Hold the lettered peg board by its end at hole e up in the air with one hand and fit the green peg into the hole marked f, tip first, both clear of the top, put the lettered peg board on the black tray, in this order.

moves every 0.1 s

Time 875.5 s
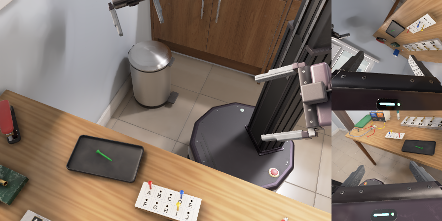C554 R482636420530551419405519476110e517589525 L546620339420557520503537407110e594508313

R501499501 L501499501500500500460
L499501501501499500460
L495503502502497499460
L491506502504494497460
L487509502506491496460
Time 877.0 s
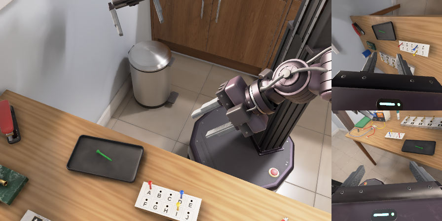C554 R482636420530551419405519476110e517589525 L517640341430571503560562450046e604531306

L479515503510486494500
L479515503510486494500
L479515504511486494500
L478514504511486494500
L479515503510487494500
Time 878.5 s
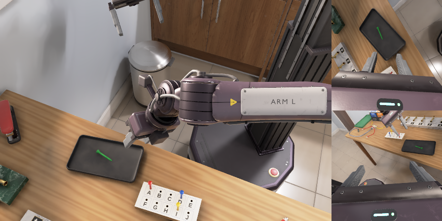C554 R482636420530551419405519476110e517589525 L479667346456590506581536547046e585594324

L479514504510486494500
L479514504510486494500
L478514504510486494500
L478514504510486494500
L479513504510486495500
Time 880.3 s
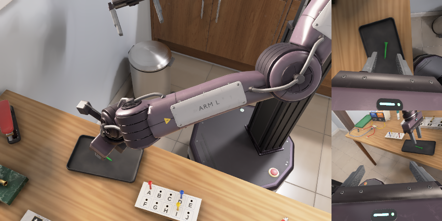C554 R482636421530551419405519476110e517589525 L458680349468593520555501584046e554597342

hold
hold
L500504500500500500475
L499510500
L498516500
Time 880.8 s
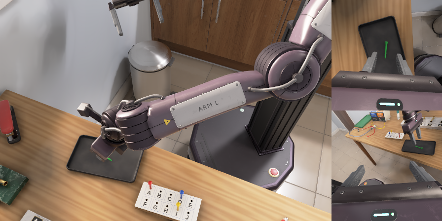C554 R482636421530551419405519476110e517589525 L458683349468593520555501584042e553597343

L498519501
L498518500
L500514501
L500509501
L501507501
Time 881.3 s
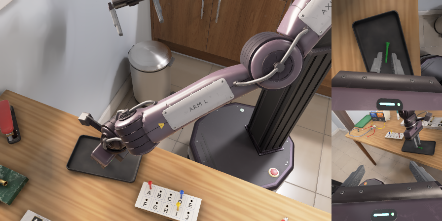C554 R482636421530551419405519476110e517589525 L456692349468593520555501584021e547595348

L501503500
hold
hold
hold
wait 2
L503498501
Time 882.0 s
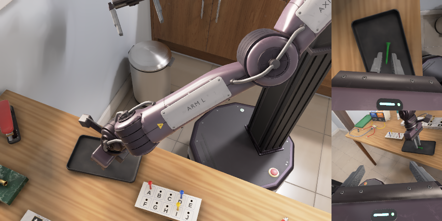C554 R482636421530551419405519476110e517589525 L456693349468593520555501584021e546595349

hold
hold
hold
L502498501500499500479
hold
hold
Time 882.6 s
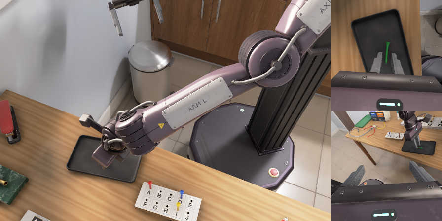C554 R482636421530551419405519476110e517589525 L456693349468593519554501584017e547595349

hold
hold
hold
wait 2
R501498497499499501460 L503491500
R500495492498498501460 L503483499
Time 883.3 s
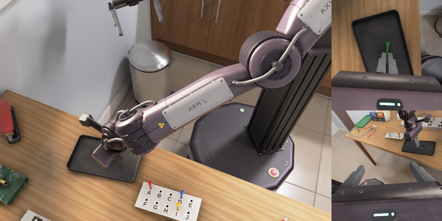C554 R482636420530551419405518476110e517589525 L456692349468593519554501584003e548596348

R499492487497497501460 L505473498
R499491483497497501500 L506465498501501501500
R498489478496496502500 L507459498502502503500
R497486474494494503460 L509455500504503506500
R496484471494493503460e479491474 L510456503506504510500
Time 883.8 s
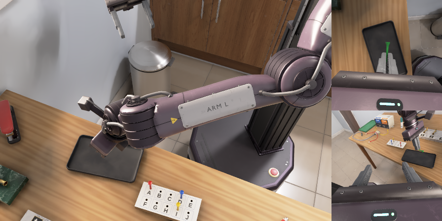C554 R480631409536545418407513467067e511589516 L459672348464590522556502583003e560598339

R496483469494493503461e478488472 L511459505509506513500
R496483468493493503500 L512460505510507514500
R496483468493493503500e481487467 L512461505510506514500
R496483469493493503500e480481468 L512461506510506515500
R496483470493493503500e481478467 L512461506510507515500
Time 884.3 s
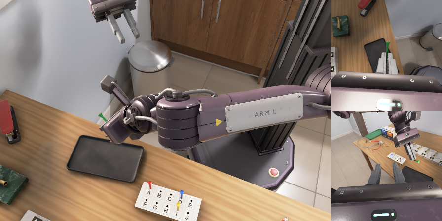C554 R477622391545537419412503453028e500582500 L465650351446573541564504577003e577600332

R496483470493493503500e483475465 L512461506510507515500
R495483469493493503500e485472461 L513460506510506515500
R495483469493494503500e488472460 L513460505509506515500
R496483470493494503500e492474459 L513460505509507515500
R497484474494494503500e497477459 L513460506510507515500
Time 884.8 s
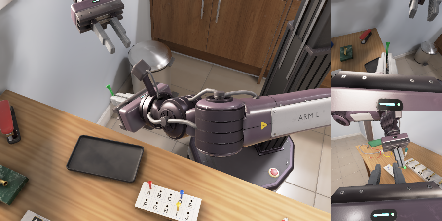C554 R474613373554528421419491442028e492568480 L472628353435548559571511569003e589600330

R497486477495495503500e501480461 L513462506510506514500
R498488482495496502500e503485468 L511466505508505513500
R499491486496496502500e505490474 L510471505506505511500
R499493491497498501500 L507479504505504507500
R501495495498499501500 L504486503503502505500
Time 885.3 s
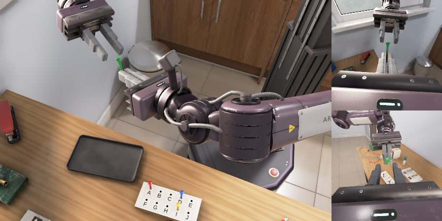C554 R472607363560524424425484436028e493561466 L478612355434525571575517564003e594601331

R501497499 L502493502
L502498501501500501500
hold
L501499502
hold
hold
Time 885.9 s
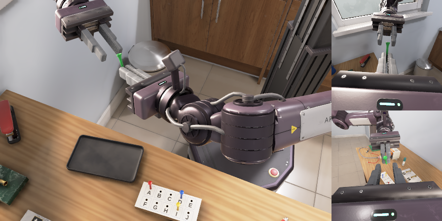C554 R472607362560524424425483436028e494560465 L478610355433522571575517564003e594601331

R503499502
R504498503 L500499502
hold
R502499503
L501499502
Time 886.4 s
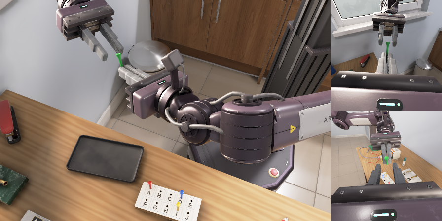C554 R472607362560524424425483436028e493561466 L478610355433522571575517564003e594601331

hold
R503499501500500500494
R505500498
R508501494
R510501492e503502494
R511502491e503503494
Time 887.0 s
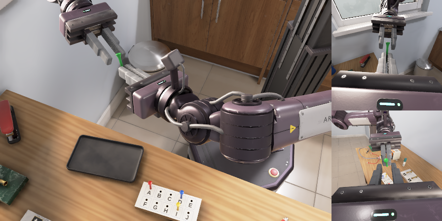C554 R475608359560524424425483436022e494561465 L478610355433522571575517564003e594601331

R509502493e504503492
R507501494e504502491
R504500498
hold
hold
hold
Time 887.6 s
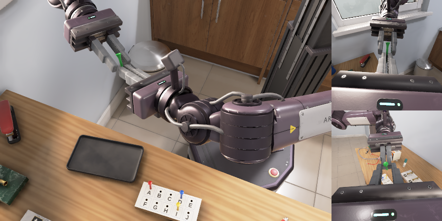C554 R477609356560524424425483436022e494562464 L478610355433522571575517564003e594601331

hold
R502499502500500500478
hold
hold
hold
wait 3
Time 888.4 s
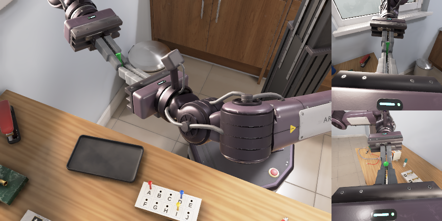C554 R477609356560524424425483436004e494562463 L478610355433522571575518564003e594601331

hold
L501499502500500500540
L501499502500500500540
L501499502500500500540
L501499501500500500540
L501499501500500500540
L501499501500500500540
L501499502500500500540
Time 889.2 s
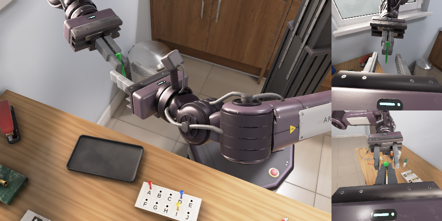C554 R477609356560524424425483436004e494562463 L478610355433522571575517564043e594601331

L501499502500500500540
L501499502499500500540
L501499501499500500535
L501499501500500500500
hold
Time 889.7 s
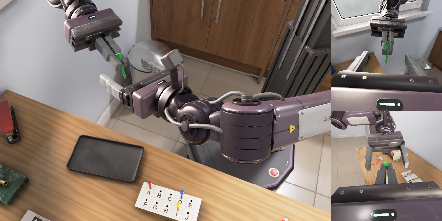C554 R477609356560524424425483436004e494562463 L477610355434522571575517564090e594601331

L502499501
L506497496
L511496491
L518494484e512489489
L523494479e517485486
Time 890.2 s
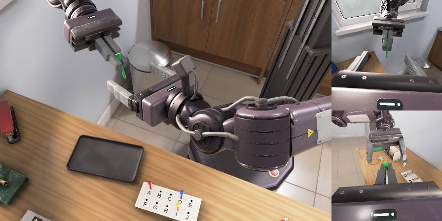C554 R477609356560524424425483436004e494562463 L483609349433522571575517564090e598599329

L526503475499498498500
L526514474498495495500
L522528477498492492500
L519538481497491490500
R502502503502500501500 L517543482497490490500
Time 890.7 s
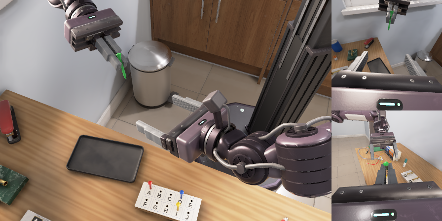C554 R477609356560525424425483436004e494562464 L495623335429534561568511573090e610595328

R503507504504500502500 L517544482497489490500
R505511505506500503500 L518544482496489489500
R506515505509500504500 L519543481496490489500
R506519506512500505500 L519543482497490490500
R506522507513500506500 L518544482497490490500
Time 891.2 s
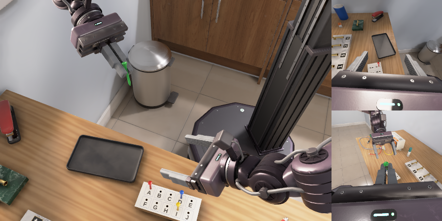C554 R479618358557542429426489433004e494560464 L505648325427552544553503585090e618595332

R507523508514500507500 L518543481496490490500
R507524508514500507500 L519543481496489490500
R507523508514500507500 L519542483496489490500
R507521508513500506500 L518540483497490490500
R505517507511500505500 L516534485497492491500
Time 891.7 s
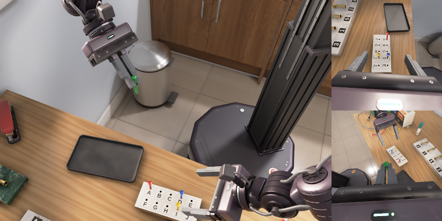C554 R482631362551565443427497431004e494557460 L515672314431567527536500593090e620597335

R504514506508500504500 L513527488497494493500e495506504
R503510505506500503500 L509518492498495495500e494507506
R502505504504500502500 L506511496499496497500e495506505
R502501503 L503504499e496503502
Le497502500
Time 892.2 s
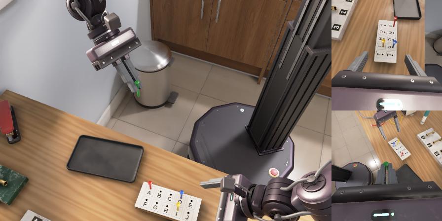C554 R483635363548571449427500431004e495555457 L518679310434572521530500595090e619600338

hold
L501499501
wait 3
L501499500
hold
R501499501
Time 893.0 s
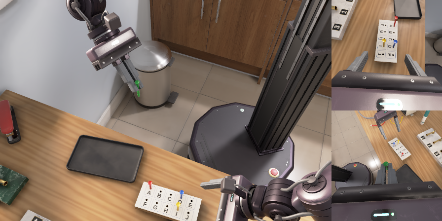C554 R483635363548571449427500431004e495556458 L518679310434572521530500595090e619600338

hold
L500499502500500500496
L499501502
L497506502
L495512503
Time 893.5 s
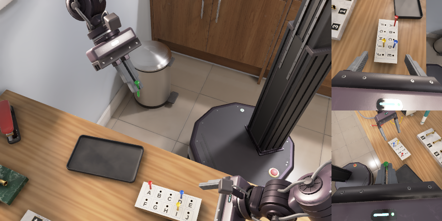C554 R483635363548571449427500431004e495556457 L517682310434572521530500595088e618600338

L493517503
L493519503
L495519503
L497516503500500501500
L499511502
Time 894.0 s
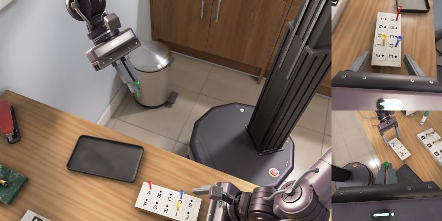C554 R483635363548571449427500431004e495556457 L514692311434572521530500595086e610603338

L500505501
L501501501
hold
hold
L500499502499500500460
L501499502500500500460
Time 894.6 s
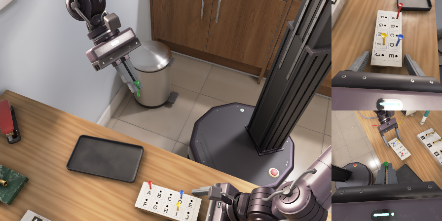C554 R483635363548571449427500431004e495556457 L514693311434572521530500595086e609604338

L501499501500500500460
hold
hold
L501498501500500500460
L501498501500500500490
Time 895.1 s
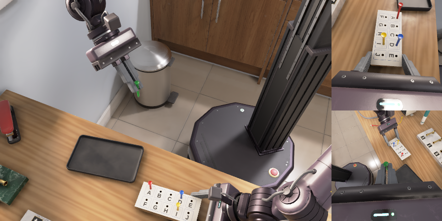C554 R483635363548571449427500431004e495556457 L514693311434572521530500595070e609604338

L501498502500500500490
L501497502500500500490
L500491501
L500484501
L501475502
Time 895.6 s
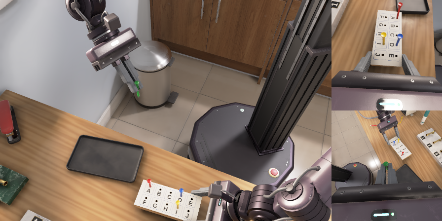C554 R483635362548571449427500431004e495556457 L514689311434572521530500595069e611603338

L501468503500501501500
L501463509500504501500
L501461516500507500500
L501462525500511500500
L501463532500515500500
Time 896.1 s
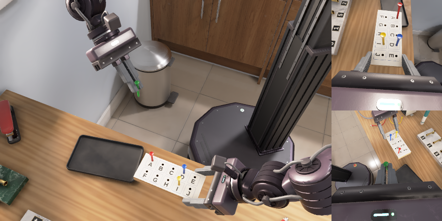C554 R483635363548571449427500431004e495556457 L514669320438573529543501590069e620598336

L501464534501516501500
R502499501 L502465533501516501500
R505500498 L502471530500514500500
R509503495 L502476524500511500500e494497493
R513505491 L502482516501508501500
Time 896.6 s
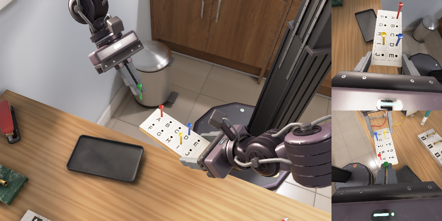C554 R485636360548571449427500431004e496556456 L515653335447573544564500577069e620593331

R516506487500500501500 L501489510501505501500
R516507486 L500494506
R515506488 L501497503
R511504492
R508502496500500500500
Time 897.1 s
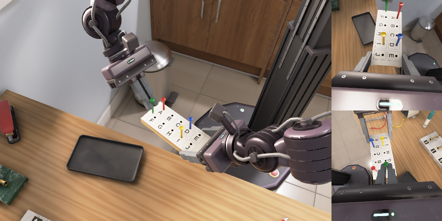C554 R492640353548572449427500431004e499559451 L515651336448572546566500575069e620593330

hold
hold
R501499502
hold
R502500501
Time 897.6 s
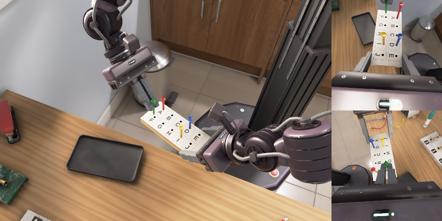C554 R492640353548572449427500431004e500559450 L515651337448572546566500575069e620593330

R502502501
R502505502
R502507502
R502507502
R502506502
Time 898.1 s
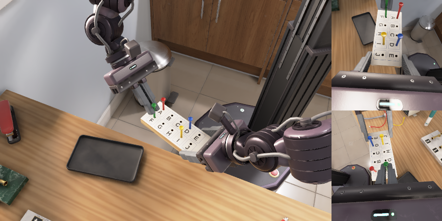C554 R493643353548572449428500431004e501561449 L515651336448572546566500575069e620593330

R502506502
R501506502
R501505502
hold
hold
R501499503500500500515
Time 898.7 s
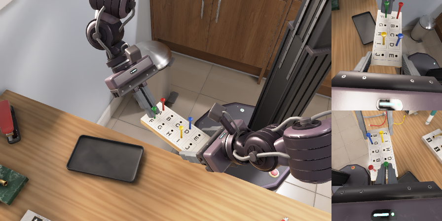C554 R493646353548571449428500431004e503563447 L515651336448573545566500575069e620593330

hold
hold
R502500502
hold
L501499501
